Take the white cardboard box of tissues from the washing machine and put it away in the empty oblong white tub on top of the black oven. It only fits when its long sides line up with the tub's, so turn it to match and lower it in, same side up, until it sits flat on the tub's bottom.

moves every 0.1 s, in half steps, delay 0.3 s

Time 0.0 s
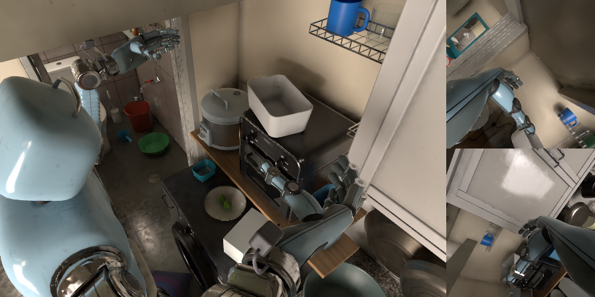C544 R527584322477493597594526524108t516523626i525655627m507655627r489656622l472656603e506647238 L453595458596496472472507404108t516477626i525345627m507345627r489344622l472344603e377673428

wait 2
Lr500512503l500503502
Lr499548501l502530515
Li501500500r500579477l507571508
Lr501574450l509586472
Lr502541453l504558448
Lr501512478l502521458
Lr501501497l500502480
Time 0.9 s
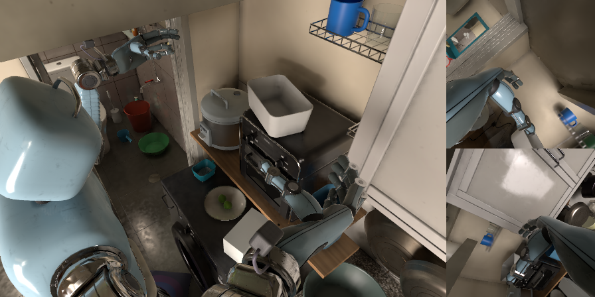C544 R527584322477493597594526524108t516523626i525655627m507655627r489656622l472656603e507647238 L453595458596496472472507404108t516477626i525345627m507345627r488412612l477400617e377673428

Lt500501500r501501497l501501493
Lt499494501i500490495m499489496
Lt499495501
Lt499498500i500490495m500490497r500500499
Lt500495501i500490494m500494499
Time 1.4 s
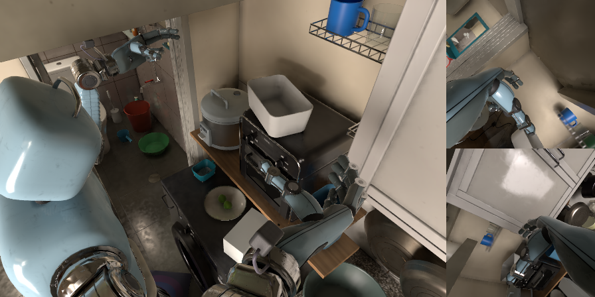C544 R527584322477493597594526524108t516523626i525655627m507655627r489656622l472656603e507647238 L453595458596496472472507404108t516476627i526344627m507345627r491437575l479439564e377673428

Lt500495501i500490494
Li501491494m500496500
Lt500495501i501493496m500496500
Lt501495501i500495497m500496499
Li500496498m500496499
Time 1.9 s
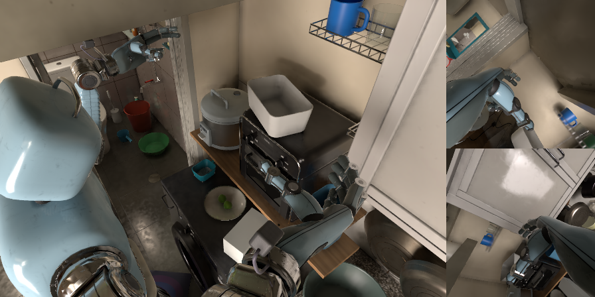C544 R527584322477493597594526524108t516523626i525655627m507655627r489656622l472656603e507647238 L453595458596496472472507404108t515469628i526326617m506331624r491437574l479440564e377673428

Lt501497500i500496497m500496499
Lt500497500m500496499
Lt500497501m500496500
Lt500496501i500499500m500497500
L503508499503502503500t500498500m500497499
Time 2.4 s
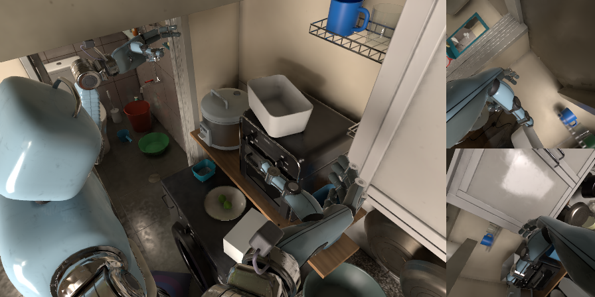C544 R527584322477493597594526524108t516523626i525655627m507655627r489656622l472656603e507647238 L453595458596496472472507404108t516463629i527318612m506324623r491437574l479440564e377673428

L509522497508508507500t500498500m500496499
L514536494513514512500t500498500m500496499
L517544493516516515500m500496499
L519552491520516517500t500498500
L521560486522516517500t500498500
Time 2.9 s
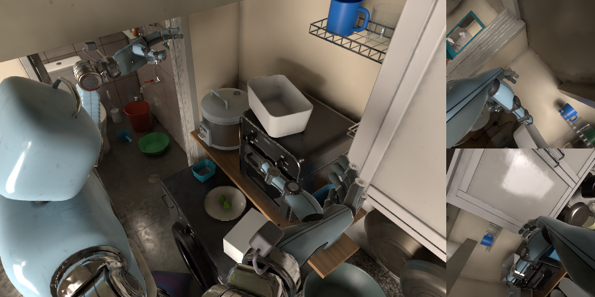C544 R528584322477493597594526524108t516523626i525655627m507655627r489656622l472656603e507647238 L454597458595499469470510405108t516459630i527317612m506319622r491437574l479440564e376674427

L522564482524518516500t500498500
L523566480526518516500t501498500
L522570475528516517500t501498500
L521572473528514517500t500497500
L521572471529514515500t500497500
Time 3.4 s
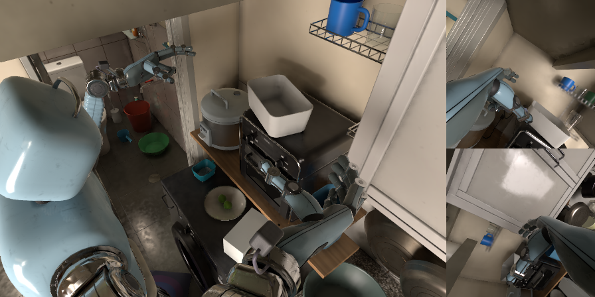C544 R528584322477493597594526524108t516523626i525655627m507655627r489656622l472656603e507647238 L460616453586524455450523416108t517456630i527317612m506315621r491437574l479440564e371680420

L520574469531514516500t500497500
L518574468531514516500t500497500
L519574466529514513500e494522467
L519574466530512511500t500498500
L518574464532512512500
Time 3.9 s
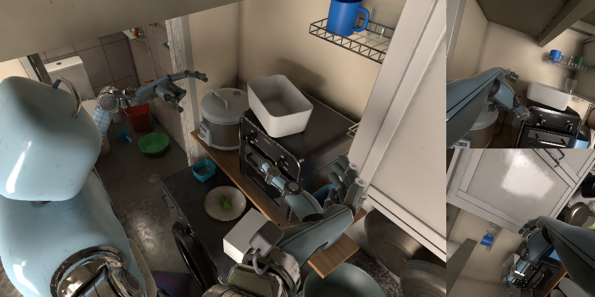C544 R528584322477493597594526524108t516523626i525655627m507655627r489656622l472656603e507647238 L465637445574549455435536433108t517452630i527317612m506315621r491437574l479440564e367686412

L516574463531512514500
L516574463532514512500
L516574461532514510500
L516572461532512510500
L514572460532512510500
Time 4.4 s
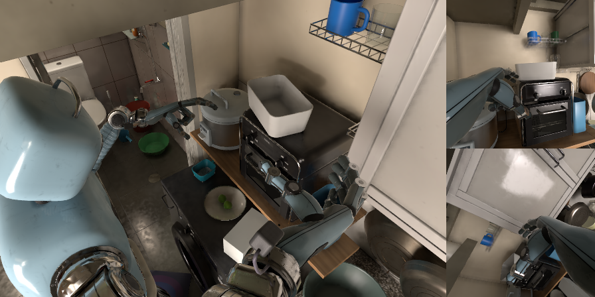C544 R528584322477493597594526524108t516523626i525655627m507655627r489656622l472656603e507647238 L470659435562570465423545454108t517450630i527317612m506315621r491437574l479440564e365691402

L516572461531514509500e496512472
L518572462531514509500
L522572463533514508500
L522570463533514508500
L522570463531514508500
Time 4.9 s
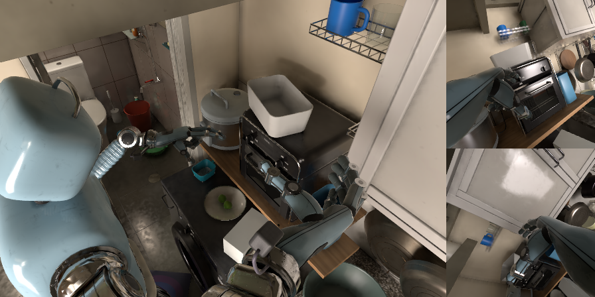C544 R527584322477493597594526524108t516523626i525655627m507655627r489656622l472656603e507647238 L474681425552584482415548479108t517450630i527317612m506315621r491437574l479440564e362694394

L524570463531514508500
L524570463531516508500
L526570464532516506500e511508491
L525572466532516506500e514510490
L524570463532516506500
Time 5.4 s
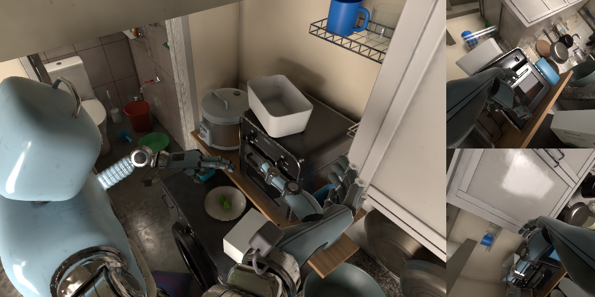C544 R527584322477493597594526524108t516523626i525655627m507655627r489656622l472656603e507647238 L481701416544590503410544506108t517450630i527317612m506315621r491437574l479440564e362696389

L524570463532516506500
L525570466532516506500
L525570466530516505500
L523570465530516505500
L523570465532516506500
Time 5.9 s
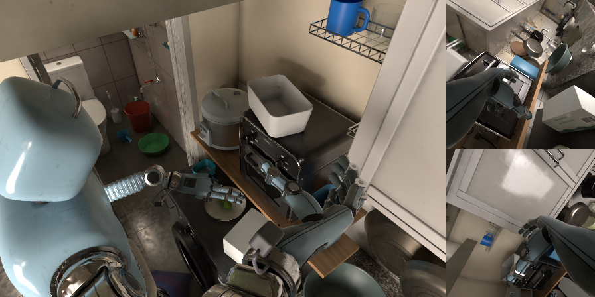C544 R527584322477493597594526524108t516523626i525655627m507655627r489656622l472656603e507647238 L488721407541588524411533532108t517450630i527317612m506315621r491437574l479440564e366698388

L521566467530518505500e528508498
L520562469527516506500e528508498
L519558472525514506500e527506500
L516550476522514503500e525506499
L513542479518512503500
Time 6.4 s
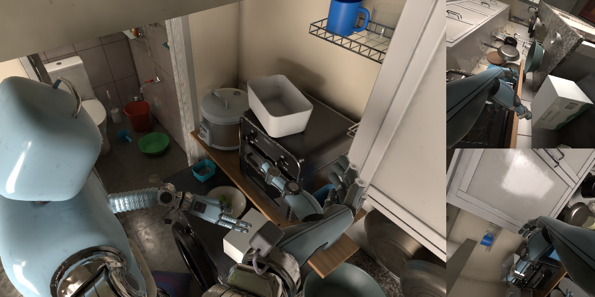C544 R528584322477493597594526524108t516523626i525655627m507655627r489656622l472656603e507647238 L495741398542580543417515553108t517450630i527317612m506315621r491437573l479440564e372700388

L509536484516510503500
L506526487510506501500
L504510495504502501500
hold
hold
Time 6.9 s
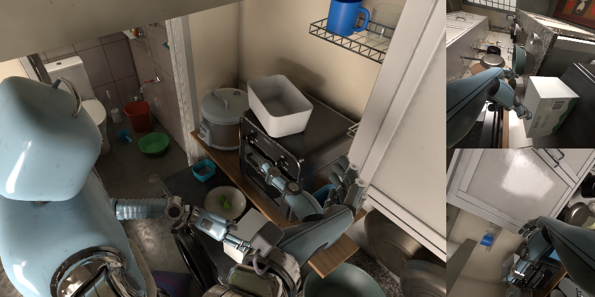C544 R528584322477493597594526524108t516523626i525655627m507655627r489656622l472656603e506647238 L499753393545572553423501564108t517450630i527317612m506315621r491437573l479440564e379702388

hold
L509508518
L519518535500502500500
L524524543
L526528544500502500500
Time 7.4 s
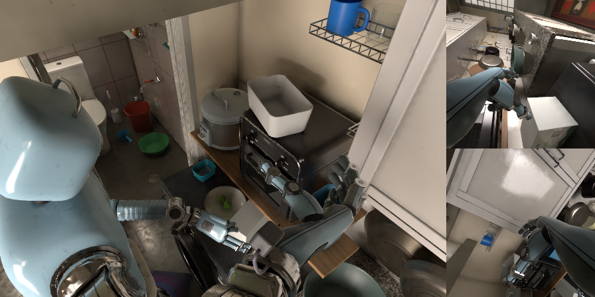C544 R527584322477493597594526524108t516523626i525655627m507655627r489656622l472656603e507647238 L499754393545572553423500564108t517450630i527317612m506315621r491437573l479440564e380702387

L526528537
L520534529t503497500e544478549
L516536524t507497501e540480541
L511538518t508497501e534486527
L501534509t507498501e520490517
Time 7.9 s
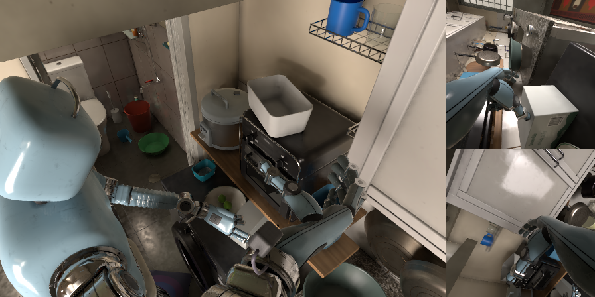C544 R527584321477493597594525524108t516523626i525655627m507655627r489656622l472656603e507647238 L507759404546571554424500565108t513450630i527317612m506315621r491437573l479440564e389697402

L504504508500500500500t509496501
L506502508496498501500t507496501
R506500508
hold
Lt508499501
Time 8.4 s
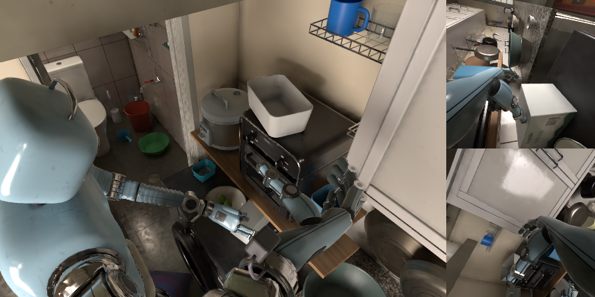C544 R527584321477493597594525524108t516523626i525655627m507655627r489656622l472656603e506647238 L511761409543572555421501561108t505450629i527317612m506315621r491437573l479440564e396695406

R504500508
L497498489
L498496487
L498496487
L496496486t507498501
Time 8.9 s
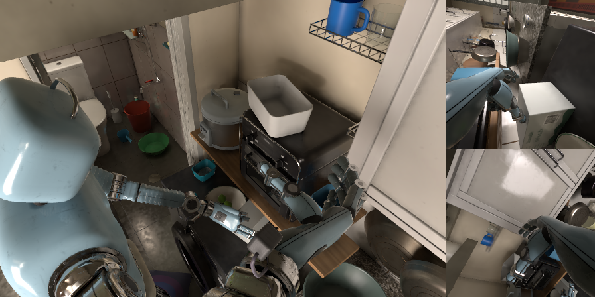C544 R527584321477493597594525524108t516523626i525655627m507655627r489656622l472656603e506647238 L511762410545568558423497563108t503450628i527317612m506315621r491437573l479440564e397696405

L496496486
L495496488
L496498492
L497498495
L498496493
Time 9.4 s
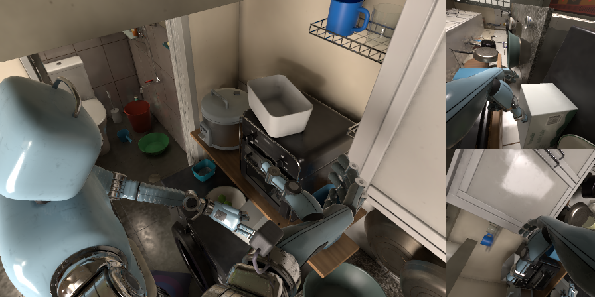C544 R527584322477493597594526524108t516523626i525655627m507655627r489656622l472656603e507647238 L511761409546569556423499564108t507451629i527317612m506315621r491437573l479440564e396695406

L496490492
L494484498
L493484510498500499500
L490492520496500501500t500499500
L490498524
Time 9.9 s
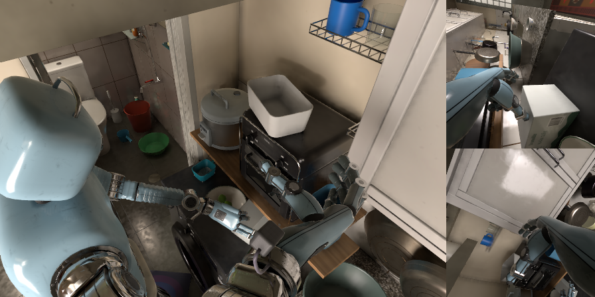C544 R528584322477493597594526524108t516523626i525655627m507655627r489656622l472656603e506647238 L511759408546570555423499564108t511449630i527317612m506315621r491437573l479440564e394696405

L490502524498502499500
L491502522498502499500
L495500517
hold
L497500501
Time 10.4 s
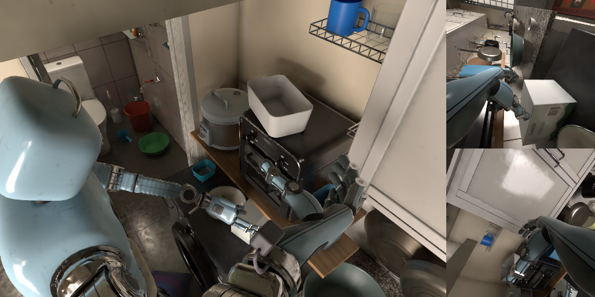C544 R528584322477493597594526524108t516523626i525655627m507655627r489656622l472656603e506647238 L508757414546571553424501565108t511448630i527317612m506315621r491437573l479440564e393692412

hold
hold
L505512510
L511524518
L515528519
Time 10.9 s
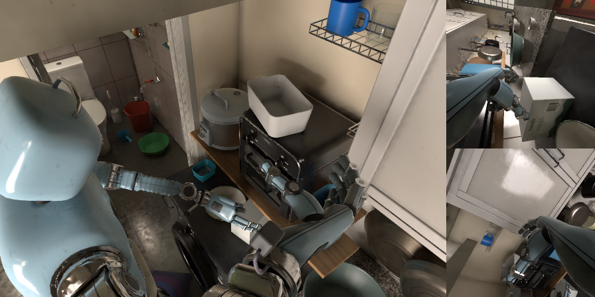C544 R528584322477493597594526524108t516523626i525655627m507655627r489656622l472656603e507647238 L507757415546571553424501565108t511448630i527317612m506315621r491437573l479440564e393691413

L517528520
L516524517
L513518512
L506510506
hold
